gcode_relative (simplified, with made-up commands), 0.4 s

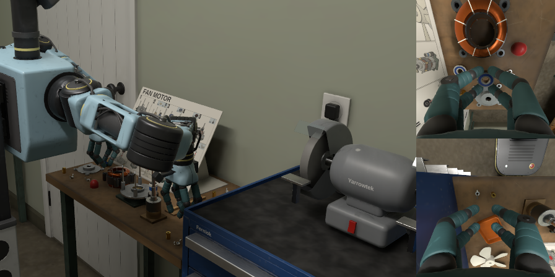R 295 -322 90, 0 1 -100, -1 100 1, 19, tips 19 -18 131, 19 18 131, -19 18 131, -19 -18 131. L 364 161 58, 0 -1 -100, -100 0 0, 5, tips 19 11 131, 19 -11 131, -19 -12 131, -19 12 131. Base. Camera -509 -1252 705, 66 68 -32, 73 -68 3

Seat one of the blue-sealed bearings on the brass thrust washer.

T1 G91 G1 X-0.3 Y0.3 Z0.2 A0.0 B0.0 C0.0 S19.2
T2 G91 G1 X-1.8 Y-51.6 Z62.4 A-0.3 B-0.3 C-11.0 S0.0
